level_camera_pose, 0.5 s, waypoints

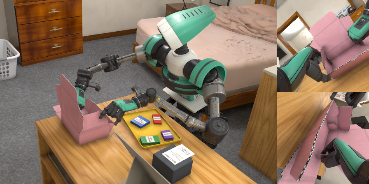R -276 875 1285, -57 77 -28, 43 -1 -90, 0, tips 8 40 122, 17 50 123, 6 46 59, -10 43 55, -22 41 51. L -77 810 1171, -54 79 -28, 69 61 39, 53, tips 15 -1 124, 13 -94 125, 6 -43 74, -10 -40 66, -22 -39 60. Base. Camera 1717, 3 49 87, 100 -7 0
R431719571443577472543499410000t500500500i500500500m500500500r500500500l500500500 L481702543446579472569561539053t500500500i500500500m500500500r500500500l500500500 B500500500

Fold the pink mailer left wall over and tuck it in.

R431725571445579473544500410000t511527488i505477487m500500503l501499500 L472705541457589483582546533023t501480500i503519501m500500498r500500497l501500497
